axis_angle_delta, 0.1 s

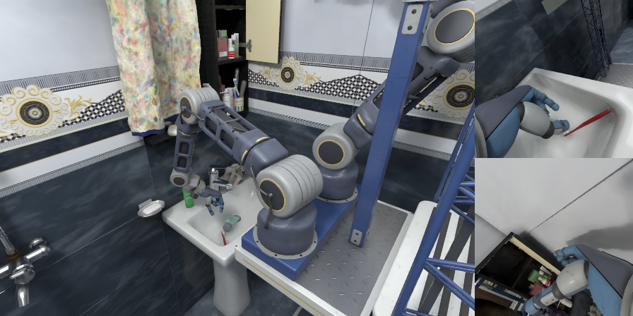R 446 -339 1690, 93 36 -1, 34 -90 -25, 81, tips 13 -10 103, 18 89 104, 3 90 105, -11 90 102. L 586 21 880, -25 9 -97, 34 94 0, 13, tips 13 -22 105, 13 -58 106, 6 -37 62, -9 -34 56. Camera -48 578 1572, 60 -65 -47, -75 -67 -2

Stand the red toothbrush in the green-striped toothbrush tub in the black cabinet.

right position: 0.0 0.0 0.0; rotation: -0.34 -0.93 0.15 0.1
left position: -1.3 -1.5 -3.0; rotation: 0.14 0.26 -0.96 9.5; gripper: 1.4; thumb: 0.0 0.0 0.0; index: 0.0 0.0 0.0; middle: 0.0 0.0 0.0; ring: 0.0 0.0 0.0
